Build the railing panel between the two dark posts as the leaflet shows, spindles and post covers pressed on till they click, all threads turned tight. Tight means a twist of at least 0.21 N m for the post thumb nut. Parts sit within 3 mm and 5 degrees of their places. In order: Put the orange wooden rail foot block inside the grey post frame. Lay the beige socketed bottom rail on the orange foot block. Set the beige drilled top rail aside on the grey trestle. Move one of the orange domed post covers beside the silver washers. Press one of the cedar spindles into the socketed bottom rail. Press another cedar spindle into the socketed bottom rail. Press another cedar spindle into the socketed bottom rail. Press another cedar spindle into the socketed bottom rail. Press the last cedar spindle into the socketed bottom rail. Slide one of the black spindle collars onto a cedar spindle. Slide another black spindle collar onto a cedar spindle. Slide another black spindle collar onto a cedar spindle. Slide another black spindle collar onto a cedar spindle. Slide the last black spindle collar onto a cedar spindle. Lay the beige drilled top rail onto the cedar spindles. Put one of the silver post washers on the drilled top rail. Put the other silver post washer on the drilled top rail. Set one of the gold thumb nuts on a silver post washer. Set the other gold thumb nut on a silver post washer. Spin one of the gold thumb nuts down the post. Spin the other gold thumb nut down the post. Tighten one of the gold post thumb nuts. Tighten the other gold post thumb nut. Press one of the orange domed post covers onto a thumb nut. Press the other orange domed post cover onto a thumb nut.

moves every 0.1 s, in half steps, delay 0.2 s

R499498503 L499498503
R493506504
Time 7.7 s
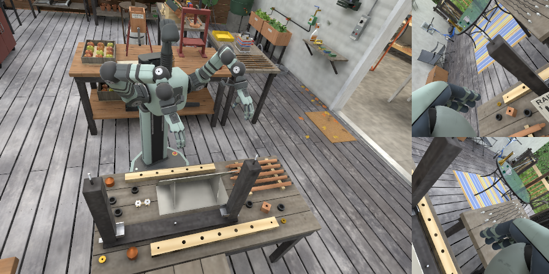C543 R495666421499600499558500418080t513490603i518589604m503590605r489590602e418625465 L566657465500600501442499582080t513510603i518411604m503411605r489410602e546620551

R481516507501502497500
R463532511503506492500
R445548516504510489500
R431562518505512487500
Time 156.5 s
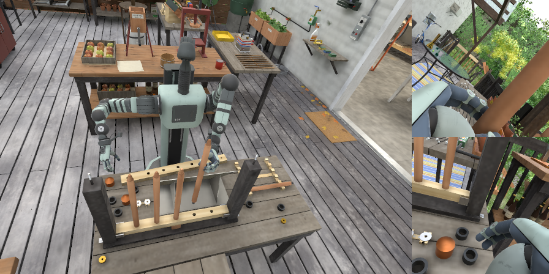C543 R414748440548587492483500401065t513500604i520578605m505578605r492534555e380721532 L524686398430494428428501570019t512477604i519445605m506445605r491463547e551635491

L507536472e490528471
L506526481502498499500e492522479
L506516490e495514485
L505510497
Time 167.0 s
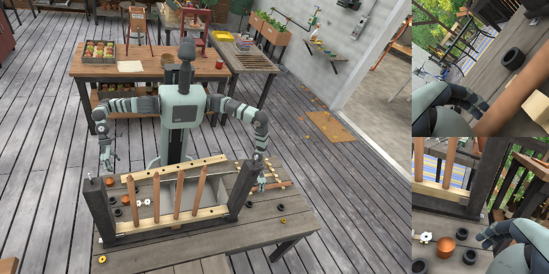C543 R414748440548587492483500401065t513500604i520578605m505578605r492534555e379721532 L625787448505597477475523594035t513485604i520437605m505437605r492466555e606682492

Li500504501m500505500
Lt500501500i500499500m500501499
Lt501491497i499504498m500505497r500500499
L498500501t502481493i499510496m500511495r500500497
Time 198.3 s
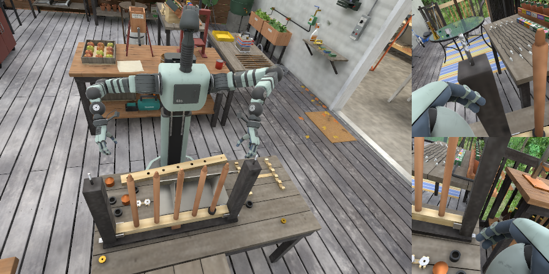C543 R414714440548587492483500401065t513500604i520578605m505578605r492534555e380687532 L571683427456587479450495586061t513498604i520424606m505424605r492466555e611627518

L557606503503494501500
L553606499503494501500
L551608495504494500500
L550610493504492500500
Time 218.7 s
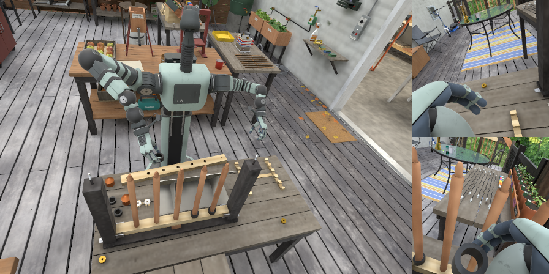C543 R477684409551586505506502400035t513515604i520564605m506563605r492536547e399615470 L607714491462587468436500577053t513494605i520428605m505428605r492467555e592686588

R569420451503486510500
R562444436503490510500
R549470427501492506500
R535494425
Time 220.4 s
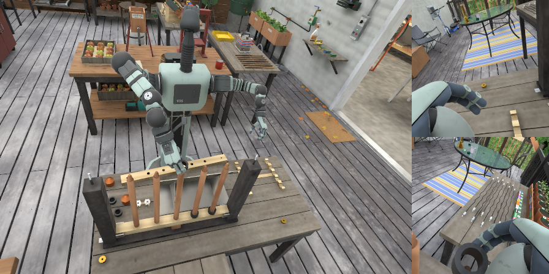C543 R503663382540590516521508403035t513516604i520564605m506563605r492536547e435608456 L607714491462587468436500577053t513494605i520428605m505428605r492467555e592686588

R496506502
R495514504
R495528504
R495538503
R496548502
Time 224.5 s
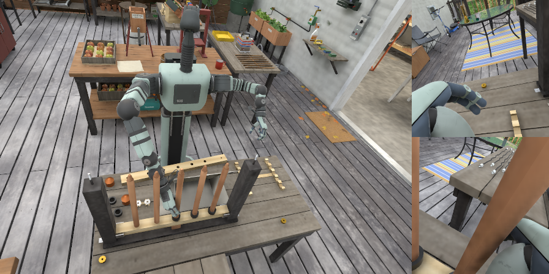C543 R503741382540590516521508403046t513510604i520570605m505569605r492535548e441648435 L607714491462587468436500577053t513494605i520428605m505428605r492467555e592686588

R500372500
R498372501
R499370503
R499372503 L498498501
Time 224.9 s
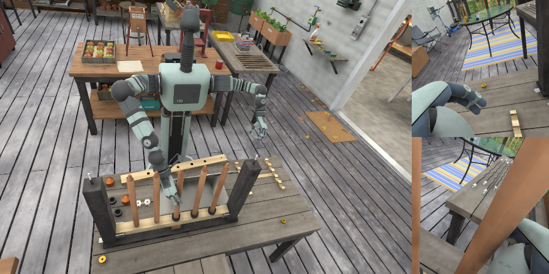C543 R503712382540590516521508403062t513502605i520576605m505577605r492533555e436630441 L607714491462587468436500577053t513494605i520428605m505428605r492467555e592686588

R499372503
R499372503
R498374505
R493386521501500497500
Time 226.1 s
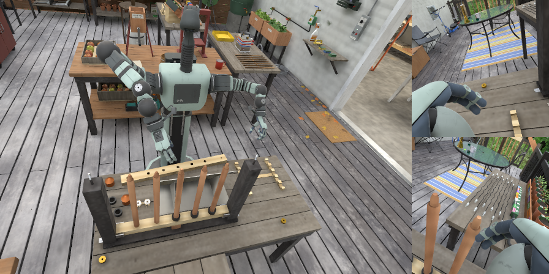C543 R492668400541590515520507402062t513502605i520576605m505577605r492533555e418604466 L607714492462587468436500577053t513494605i520428605m505428605r492467555e592686588

R431606496497504499500
R429606497497504499500
R429608497
R431608496497504499500
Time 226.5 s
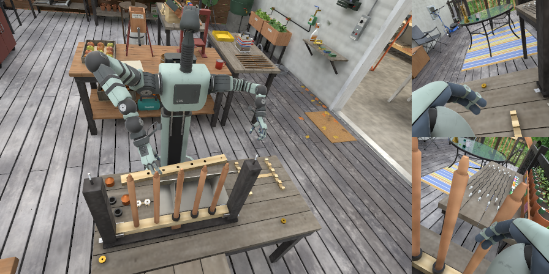C543 R476693399543590513518506402062t513502605i520576605m505577605r492533555e407614463 L607714491462587468436500577053t513494605i520428605m505428605r492467555e592686588

R430608494497504499500
R430608494497504499500
R431606496497504499500
R431606496497504499500
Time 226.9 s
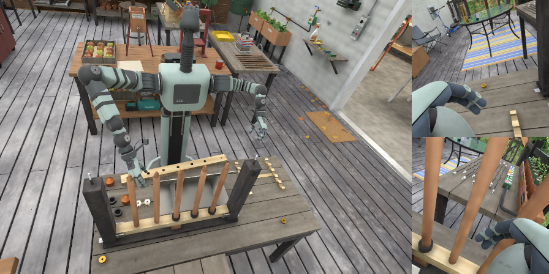C543 R462716397544589511516504401062t513502605i520576605m505577605r492533555e399628459 L607714491462587468436500577053t513494605i520428605m505428605r492467555e592686588

R431606496497504499500e480576490
R429606497497504499500
R428606495497504499500
R428606495497504499500
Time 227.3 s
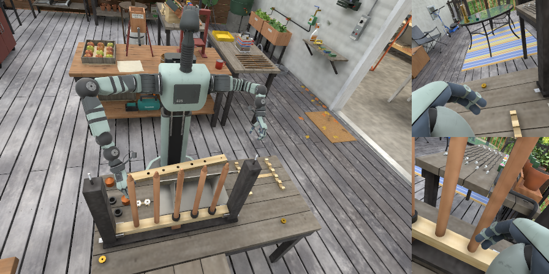C543 R450735396544589509514503401062t513502605i520576605m505577605r492533555e394643457 L607714491462587468436500577053t513494605i520428605m505428605r492467555e592686588

R431604496497504499500
R437602498
R443600497497502499500
R454592498
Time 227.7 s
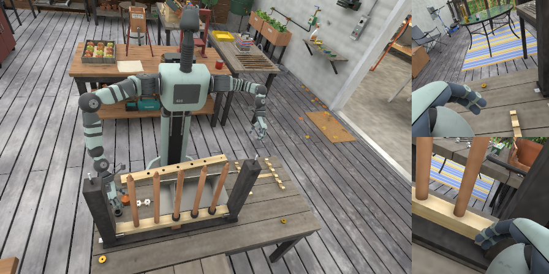C543 R434761394546589506511501401062t513502605i520576605m505577605r492533555e394659454 L606714491462587468436500577053t513494605i520428605m505428605r492467555e592686588

R469582500
R483560502498502501500
R490540503
R496518502
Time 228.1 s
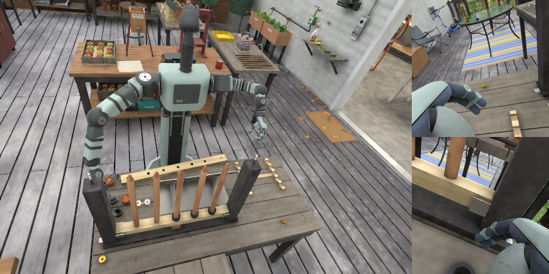C543 R426780393547588505510500401062t513502605i520576605m505577605r492533555e400678452 L606714491462587468436500577053t513494605i520428605m505428605r492467555e592686588

hold
hold
hold
R500504500t500504500i500497500m500497500
R503512501t500507500i500493500m500493500
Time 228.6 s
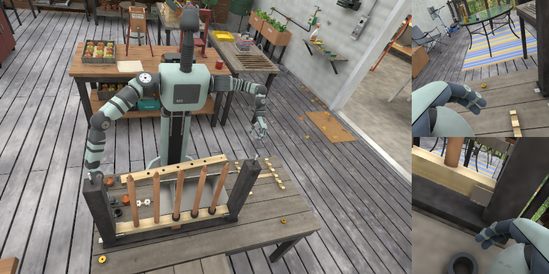C543 R425783393547588504510500400062t513502605i520576605m505577605r492533555e402684453 L606714491462587468436500577053t513494605i520428605m505428605r492467555e592686588

R505522502t500510500i500490500m500490500
R505528502t500511500i500489500m500489500
R505526502t500507500i500493500
R505516502499500498500i500498500m500498500
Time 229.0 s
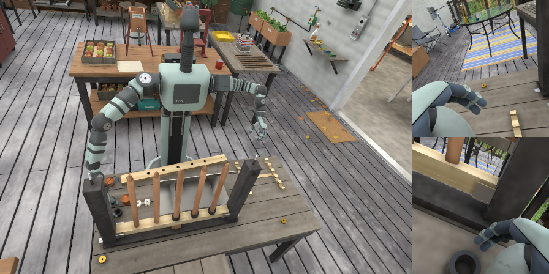C543 R426786393547588504510500400050t513508605i520570605m505571605r492533555e403687453 L606714491462587468436500577053t513494605i520428605m505428605r492467555e592686588

R501508502t500509499i499496499m500497499r500500498
Rt501514498i499494499m500495498
Ri499493499m500494498r500500497
Rt501513498i499491499m500493499
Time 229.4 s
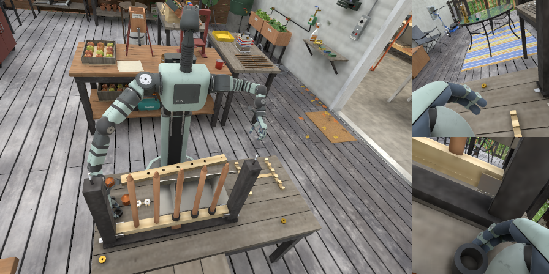C543 R427790394547588504509499400037t513514605i520565605m505564605r492533555e406693454 L607714491462587468436500577053t513494605i520428605m505428605r492467555e592686588

Rm500493499r500500498
Rt500514497r500500498
Rr500500498
hold
R501498502t500512498i500493499m500495499r500500498
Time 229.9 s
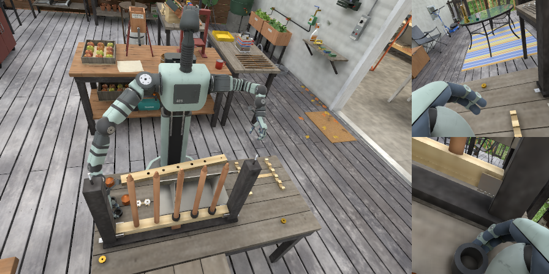C543 R427790393547588504509499400035t513515605i520563605m505562605r492534551e406693454 L607714491462587468436500577053t513494605i520428605m505428605r492467555e592686588

R501488502t500509498i500494499m500496499
R500472500r500501498
R504446498500502500500
R509424500500504500500
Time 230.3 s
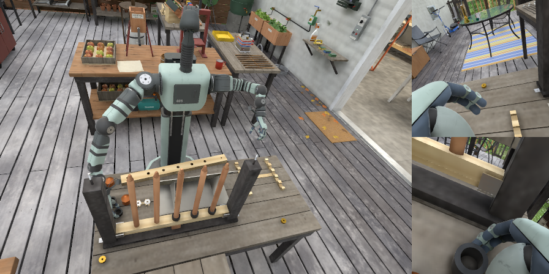C543 R427789394547588504510500400035t512515604i520563605m506563605r492534549e405692454 L607714491462587468436500577053t513494605i520428605m505428605r492467555e592686588

R522404500500504500500
R532392502500506500500t501510499r500501499e459392507
R543384501502508499500t502511498i499494499e460396517
R549382501501508497500t502513498i499493499m500495499e466408526 Le502500499
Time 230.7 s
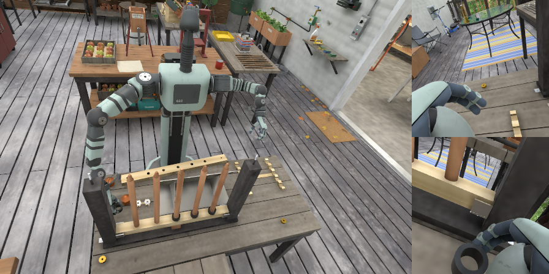C543 R429775393547588503507499400035t512515604i521563605m506563605r492534548e399674451 L606714491462587468436500577053t513494605i520428605m505428605r492467555e592686588

R551382500499506498500t502514498m499494499r499501500e472418529
R551382500500508500500t501515498i499492499e477426531
R553380499502508499500
R552378497502508499500t501514497m500494498
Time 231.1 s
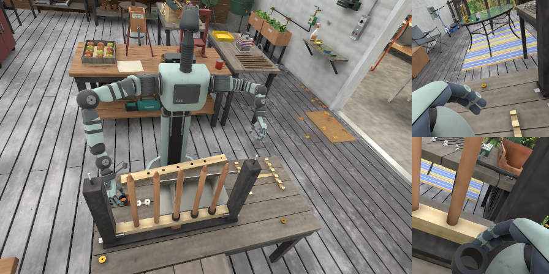C543 R437750393547588500502499400035t513515604i520563605m505562605r492536547e392655457 L607714491462587468436500577053t513494605i520428605m505428605r492467555e592686588

R550380498500508500500
R550380498500508500500
R550380498500508500500
R548380499500508500500t501512498i499493499m500495499
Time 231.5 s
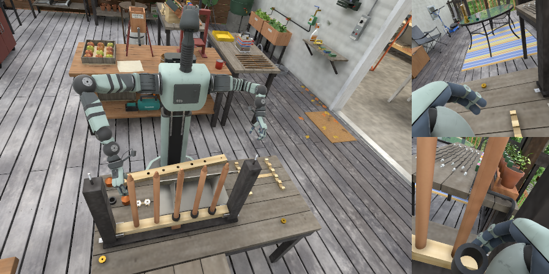C543 R447726393547588497495500400035t513516605i520563605m505562605r491536547e390641462 L607714491462587468436500577053t513494605i520428605m505428605r492467555e592686588

R549382501500508500500t501510498i499494499m500496499
R549380501500508500500
R548380499500508500500e541434516
R548382499500508500500
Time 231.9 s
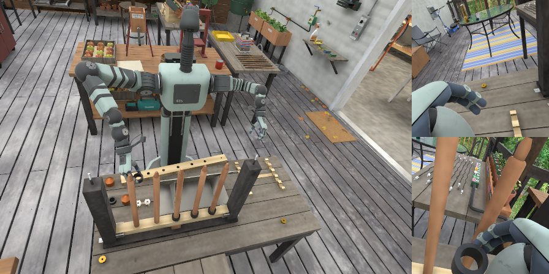C543 R456704392546588495490499401035t513515604i520563605m505562605r491536547e395625465 L607714491462587468436500577053t513494605i520428605m505428605r492467555e592686588

R547384495500508500500
R547390491500508500500
R546410475500508500500
R542434459500506500500
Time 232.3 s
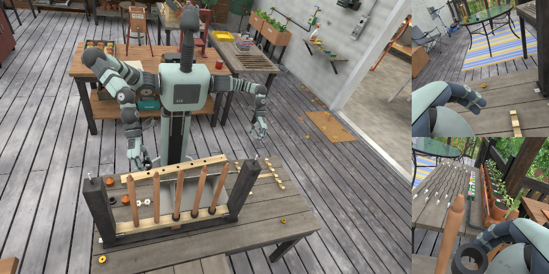C543 R468676392546589491483499402035t513515604i520563605m505562605r491536547e404612469 L607714491462587468436500577053t513494605i520428605m505428605r492467555e592686588

R533466444
R524494439500502500500
R514506451
R507506468498500501500
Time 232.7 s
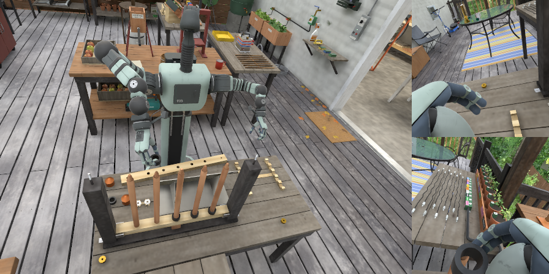C543 R477662384545589489478499402035t513515604i520563605m505562605r491536547e417605466 L607714491462587468436500577053t513494605i520428605m505428605r492467555e592686588

hold
R497500499
hold
hold
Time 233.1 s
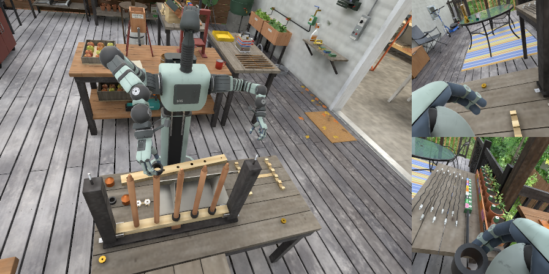C543 R480664376544589489478499402035t513515604i520563605m505562605r491536547e423606462 L607714491462587468436500577053t513494605i520428605m505428605r492467555e592686588

hold
hold
R496506502
R495512503
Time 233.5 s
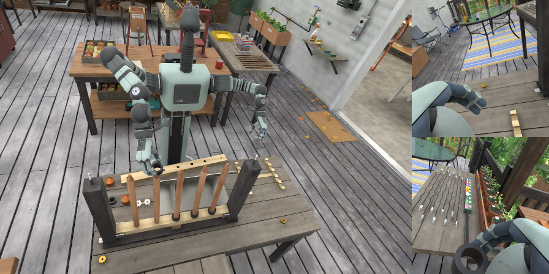C543 R480663376545589489478499402035t513515604i520563605m505562605r491536547e423606461 L607714491462587468436500577053t513494605i520428605m505428605r492467555e592686588

R495526503
R495538503
R496548502t500510499
R496552502
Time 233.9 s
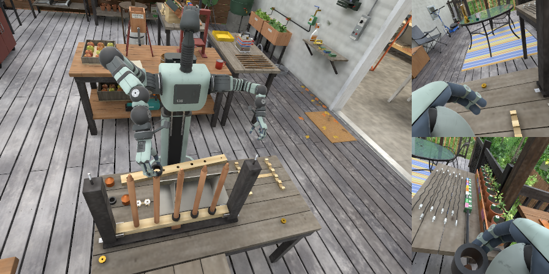C543 R479666376545589489478499402035t513515604i520563605m505562605r491536547e422607461 L607714491462587468436500577053t513494605i520428605m505428605r492467555e592686588

R498560501
R498570501
R497588504
R496602502
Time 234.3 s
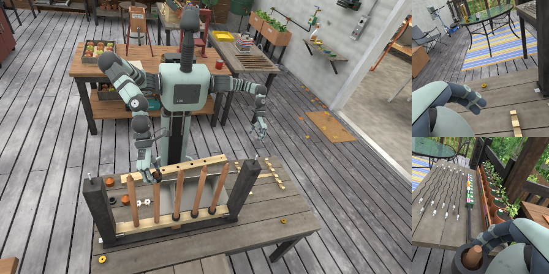C543 R479677376545589489478499402035t512515605i520563605m505562605r491536547e421611457 L607714491462587468436500577053t513494605i520428605m505428605r492467555e592686588

R496614502
R496616502e503564456
R498616501
R498616501
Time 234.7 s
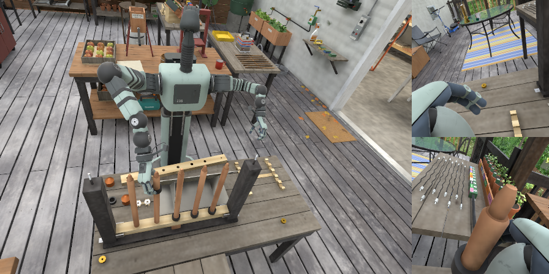C543 R479698376545589489478499402035t512515605i520563605m505562605r491536547e422620450 L607714491462587468436500577053t513494605i520428605m505428605r492467555e592686588

R497616504
R497616504
R498616501
R498614501
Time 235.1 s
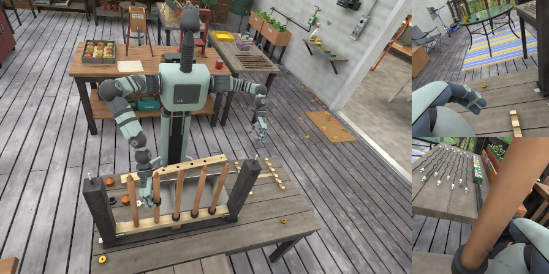C543 R479723376545589489479499402035t512515605i520563605m505562605r491536547e425634442 L607714491462587468436500577053t513494605i520428605m505428605r492467555e592686588

R496614502
R496610502
R498592501
R499572503t501512498
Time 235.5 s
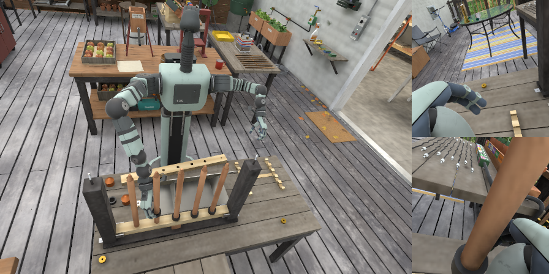C543 R480748376545589490479500402035t512515605i520563605m505562605r491536547e430651436 L607714491462587468436500577053t513494605i520428605m505428605r492467555e592686588

R499544503t501513498i499493499
R499524503
hold
hold
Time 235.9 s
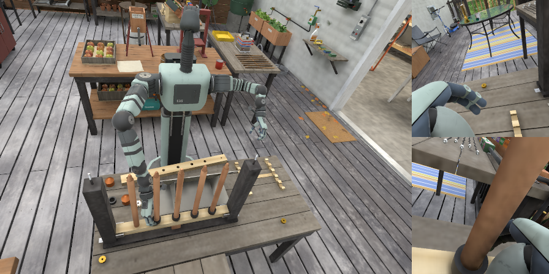C543 R480764376546588490479500402035t512515605i520563605m505562605r491536547e435665435 L607714491462587468436500577053t513494605i520428605m505428605r492467555e592686588

R498498501
hold
Rt501509498i500495499
Rt500503500i500498500m500499500
Rt500499500i500501500m500501500
